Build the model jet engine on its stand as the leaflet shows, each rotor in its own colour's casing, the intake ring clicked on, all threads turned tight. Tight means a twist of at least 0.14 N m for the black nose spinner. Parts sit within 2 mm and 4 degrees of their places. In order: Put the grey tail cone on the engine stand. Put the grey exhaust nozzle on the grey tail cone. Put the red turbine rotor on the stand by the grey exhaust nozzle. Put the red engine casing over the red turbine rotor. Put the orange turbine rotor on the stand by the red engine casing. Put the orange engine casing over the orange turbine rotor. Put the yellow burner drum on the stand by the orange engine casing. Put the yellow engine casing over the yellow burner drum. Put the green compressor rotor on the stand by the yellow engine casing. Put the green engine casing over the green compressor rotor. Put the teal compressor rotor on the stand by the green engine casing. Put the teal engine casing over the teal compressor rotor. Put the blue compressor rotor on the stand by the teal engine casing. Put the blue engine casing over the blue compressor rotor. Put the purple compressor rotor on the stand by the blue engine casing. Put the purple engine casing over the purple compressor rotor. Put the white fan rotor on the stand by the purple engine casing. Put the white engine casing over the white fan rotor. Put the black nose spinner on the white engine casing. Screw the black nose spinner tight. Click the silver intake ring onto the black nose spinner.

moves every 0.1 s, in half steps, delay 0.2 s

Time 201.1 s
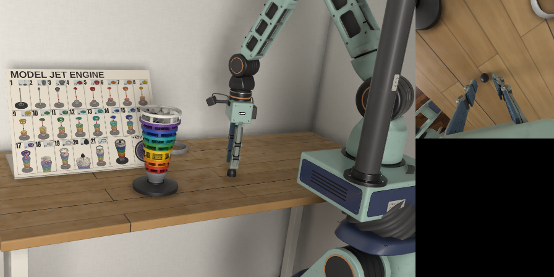C518 R530628594500600500486500599044e567484562

R500524500
R500522500
R500514500
hold
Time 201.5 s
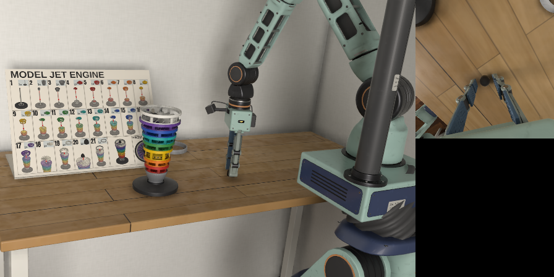C518 R530634594500600500486500599044e564488565

hold
R501500502500500500460
R501500502500500500460
R500500500500500500460
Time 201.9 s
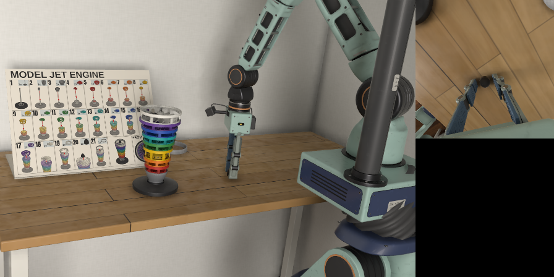C518 R530635594500600500486500599044e563489566

R499500498500500500465
hold
R500500500
hold
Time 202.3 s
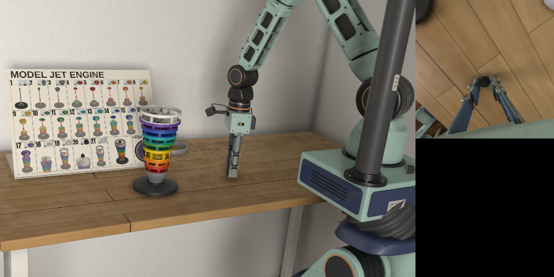C518 R530635594500600500486500599027e563489566

hold
R498476501500498500500
R495450497
R491428492500496500500
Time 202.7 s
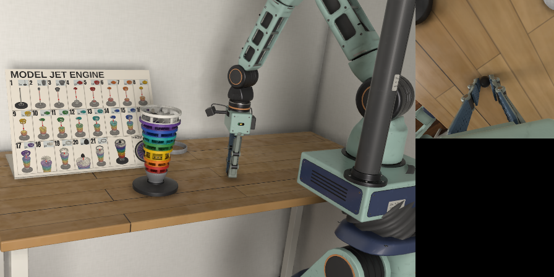C518 R530634594500600500486500599026e563489566

R483416486500492500500
R472410481499486498500
R462410476499482498500
R456414469499478498500
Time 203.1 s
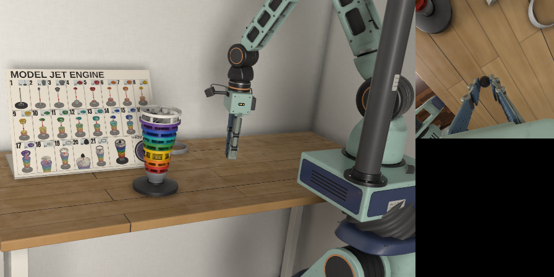C518 R527617592499600501481499598026e571481559

R448412463498474501500
R443418460498472501500
R438426460499470498500
R433428455499468498500
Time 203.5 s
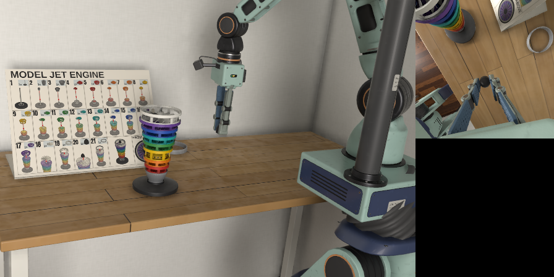C518 R517598585499600500464499593026e577476550

R428432452500466500500e485502484
R427440450500464500500e477506486
R427448450498464501500
R423450451498464501500
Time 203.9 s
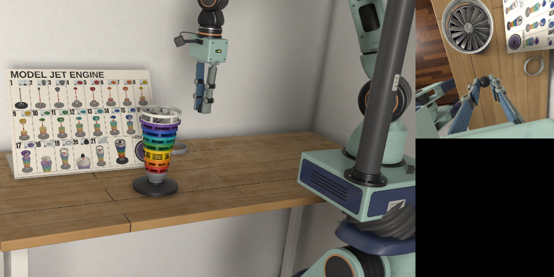C518 R502582575500600501442499581026e576475546

R425452451500464500500
R427458450501466502500
R438468458501470502500
R454486470498478501500
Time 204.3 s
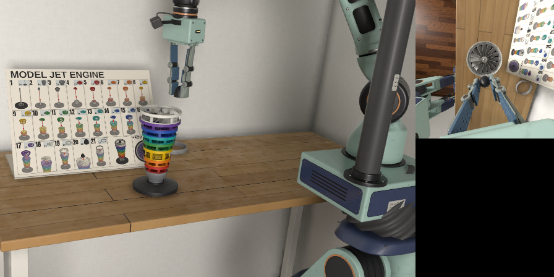C518 R485571565501600501422500562026e569478546

R472506481498488501500
R487512491
R497508497501498502500
R502506501
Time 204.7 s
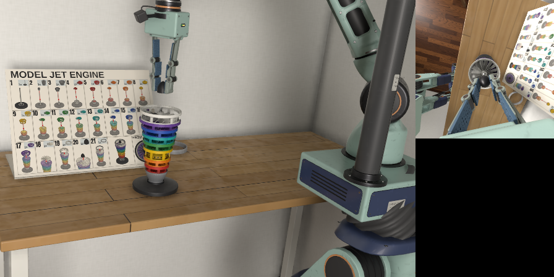C518 R476569559500600500414500551026e562482546

hold
hold
R498500501
hold
hold
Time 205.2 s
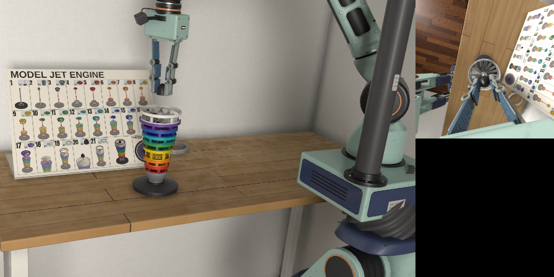C518 R477570559500600500414500550026e562482546

R501514498
R501528498
R499536498
R499534498
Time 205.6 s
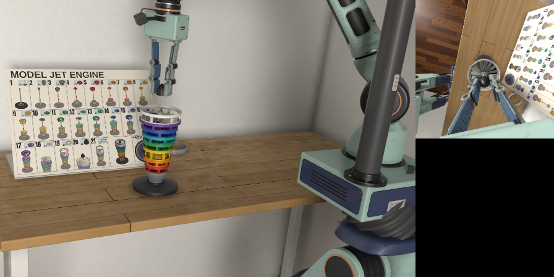C518 R476571559500600500414500550026e562483546

R500524500
R500514500
R502510499
R500510500
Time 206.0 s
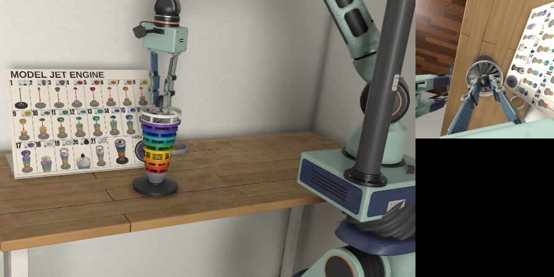C518 R476578558500600500414500550026e560484546

hold
hold
R498502501500524500500
R498502501500550500500
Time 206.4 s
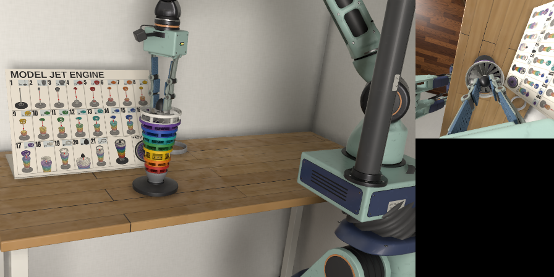C518 R477580558500600500414500550026e560484547

R498502501500574500500
R498502501500594500500
R498502501500602500500
R500502500498602501500
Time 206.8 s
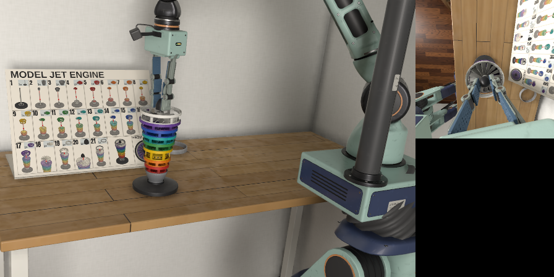C518 R477580558500600500435500576026e559484545

R500502500498602501500
R500502500498602501500e495500474
R500502500499600502500
R499502498499602502500
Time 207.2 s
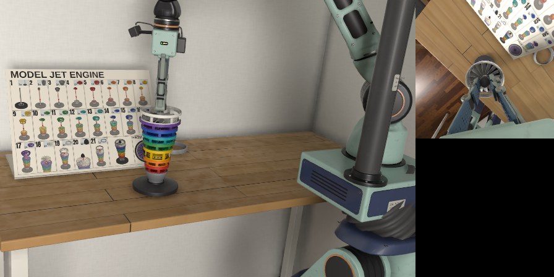C518 R476580559500600501508499600026e558484541

R499502498498600501500
R499502498498602501500
R499502498499602502500
R499502498499600502500
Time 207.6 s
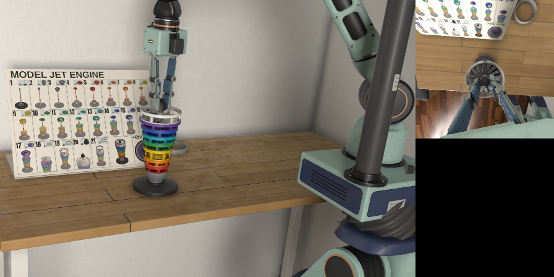C518 R477580559500600501574499567026e557484536

R499502496499602502500
R497502497499600502500
R497502497499600502500
R497502497501600504500
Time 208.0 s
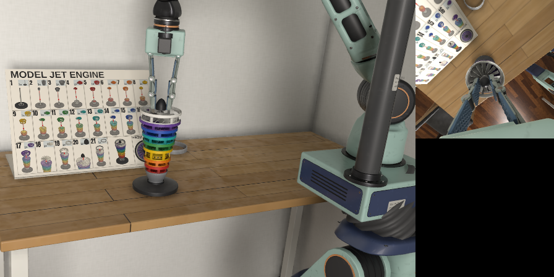C518 R477580559501600500600499495026e556484532

R497502497501602504500
R497502497501602502500
R497502497501602502500e494506471
R498502499501598502500
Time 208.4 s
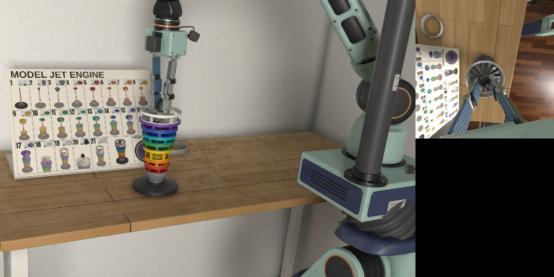C518 R477580559501600500568499427026e555485529

R498502499501582502500
R498502499501562502500
R496502499501534502500
R496502499501510502510
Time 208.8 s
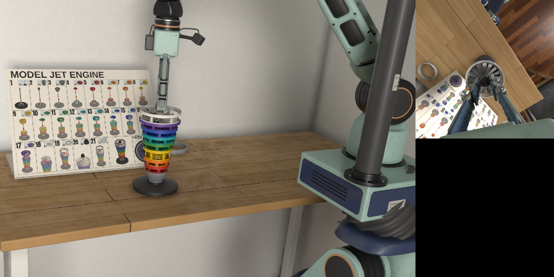C518 R477580558500600500504500400026e554487523

hold
hold
hold
hold
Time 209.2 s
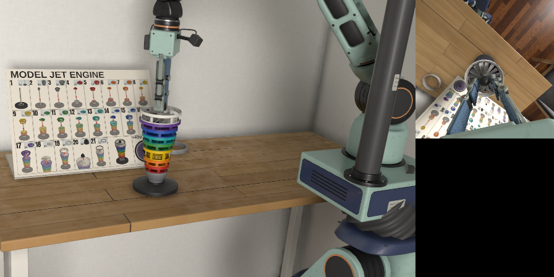C518 R477580558500600500488500401037e553487522

hold
R500500500502476499500
R500500500502448499500
R500500500500422500500
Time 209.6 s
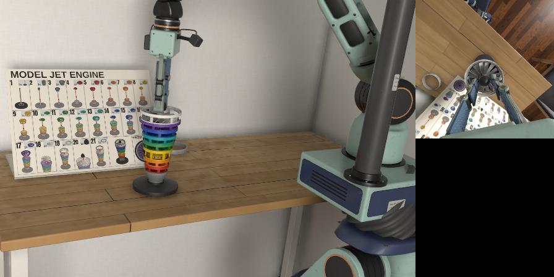C518 R477580558500600500491500400036e553487522

R502500501499404498500
R502500501499396498500
R500500500500394500500
R500500500500394500500
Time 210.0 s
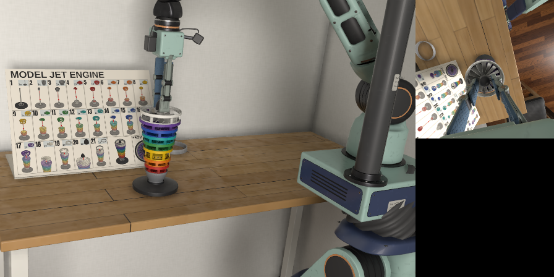C518 R477580558500600500551500414036e555486526

R500498500500396500500
R500500500500396500500
R500500500500394500500
R500500500502394499500e504498513
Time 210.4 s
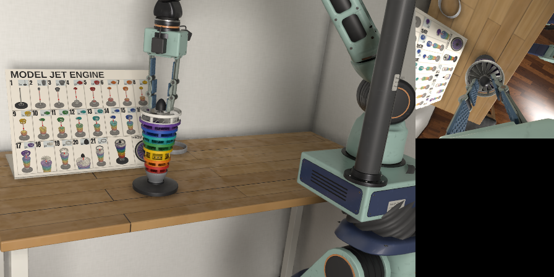C518 R477580558500600500597500478036e556484531

R500500500502394499500
R500500500500396500500
R501500502499394498500
R500500500499394498500
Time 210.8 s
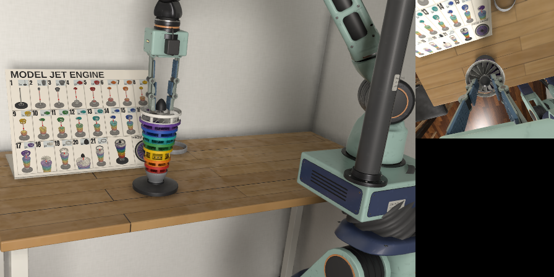C518 R477580558500600501584500555036e557484535

R499502498500396500500
R500500500500396500500
R500500500500396500500
R500500500500394500500
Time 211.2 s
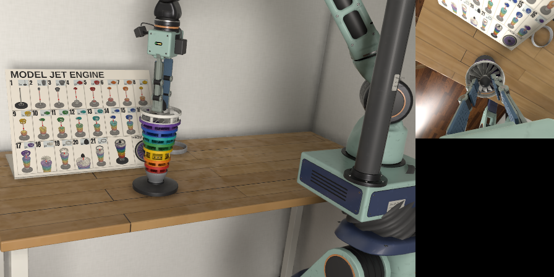C518 R477580558500600500519500598036e558483540

R500500500502394499500
R500500500502394499500e501502512
R498500501500396500500
R500500500500394500500
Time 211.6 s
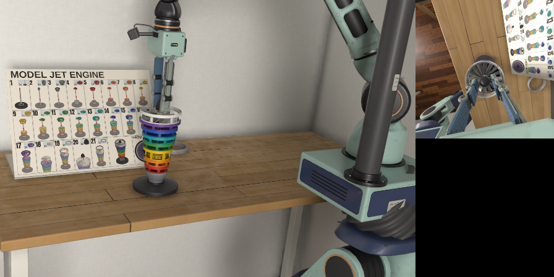C518 R477580558500600500442499581036e559484544

R500500500500396500500
R500502500502394499500
R498502501502398499500
R500500500499416498500
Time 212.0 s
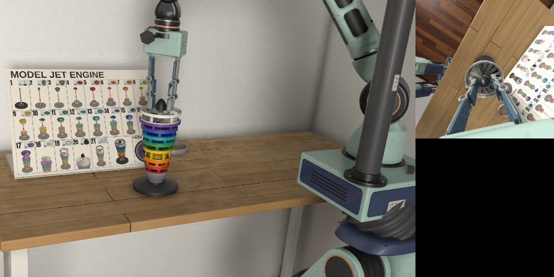C518 R477580558499600500401499514036e560484548

R500500500499436498500
R500500500500466500500
hold
hold
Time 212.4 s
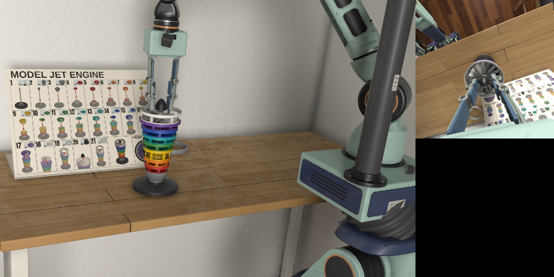C518 R476580558500600500409500458036e560485552

hold
hold
R502500499500500500464
hold
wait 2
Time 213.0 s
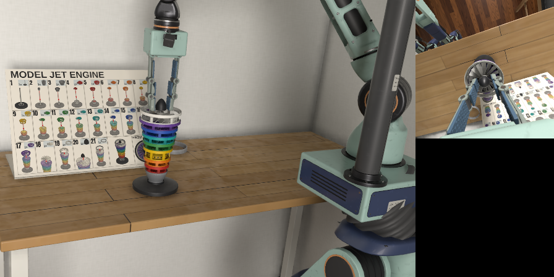C518 R477580558500600500410500456035e561485552

hold
hold
R498500501500504500500
R498500501500524500500
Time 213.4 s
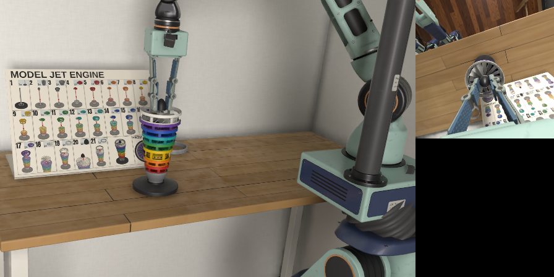C518 R477580558500600500410500456026e561485552

R498500501500550500500
R498500501500578500500
R498500501501596502500
R498500501501604502500
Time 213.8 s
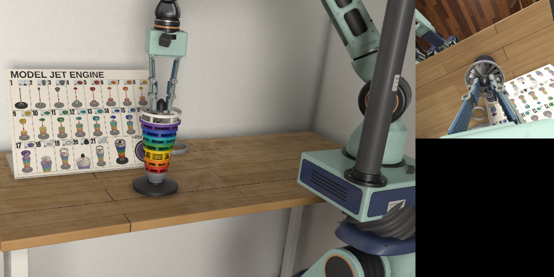C518 R477580558500600500403500475026e560485551

R498500501500604500500e495496474
R500500500500606500500
R500500500501606502500
R500500500501606502500
